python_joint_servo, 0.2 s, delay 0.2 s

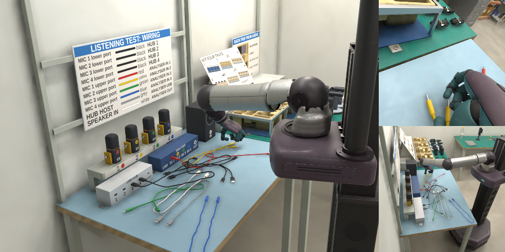R joints 23 99 -72 52 50 68 111, 370 -523 22, 10 -15 -98, -98 -19 -7, 19, tips 17 23 107, 17 71 107, 6 44 74, -10 40 66, -21 39 60. Torso joints 773. Base. Camera 93 1106 729, 27 -90 -35, -96 -27 -4
arm.servo_j([0.403, 1.736, -1.259, 0.908, 0.870, 1.181, 1.929])
arm.gripper.move(0.019)
arm.move_thumb(0.017, 0.023, 0.107)
arm.move_index(0.017, 0.071, 0.107)
arm.move_middle(0.006, 0.044, 0.074)
arm.move_ring(-0.010, 0.040, 0.066)
arm.move_little(-0.021, 0.039, 0.060)
torso.move(0.773)
base.move(0.000, 0.000, 0.000)

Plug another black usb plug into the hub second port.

arm.servo_j([0.469, 1.785, -1.258, 0.782, 0.859, 1.199, 1.994])
arm.move_index(0.017, 0.071, 0.108)
